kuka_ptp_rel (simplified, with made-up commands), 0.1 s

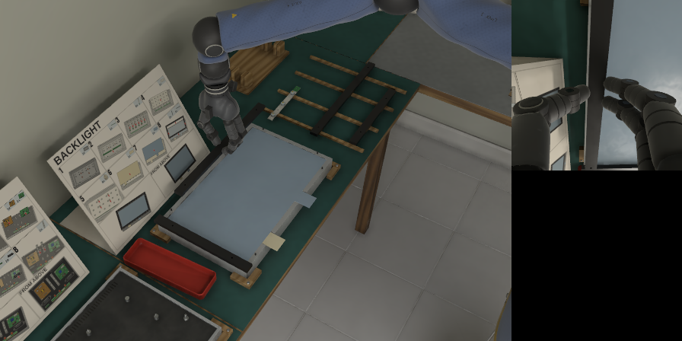R joints 93 16 -114 58 -73 16 -47, 964 -157 110, -6 0 -100, -100 -1 6, 17, tips 0 -21 175, 15 19 178, -15 19 177. Torso joints 757. Base. Camera 241 809 1304, 37 -57 -74, -84 -54 0

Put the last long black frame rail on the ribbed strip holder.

PTP_REL {A1 0.21, A2 2.02, A3 -0.06, A4 1.46, A5 0.11, A6 -0.45, A7 -0.64}
GRIP(2.4)
